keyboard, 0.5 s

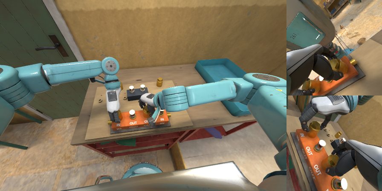R 19 421 245, -1 100 -1, -57 0 82, 48, tips 14 15 124, 24 78 125, 6 78 125. L -130 421 225, 0 100 1, -19 -1 98, 48, tips 16 -15 124, 24 -78 125, 7 -78 125. Base. Head -8 51. Camera 536, 0 78 63, 100 0 0

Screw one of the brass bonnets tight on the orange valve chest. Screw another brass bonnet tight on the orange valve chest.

R> d1 q48 thumb 1 0 0 L> q49
